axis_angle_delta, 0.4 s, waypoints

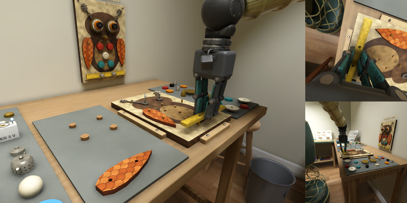R 504 -190 840, 0 1 -100, 100 2 0, 19. Camera 288 202 1008, 69 -64 -34, -67 -74 3

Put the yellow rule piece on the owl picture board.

position: 0.0 0.0 -1.7; rotation: -0.71 -0.70 -0.09 0.1; gripper: 0.0
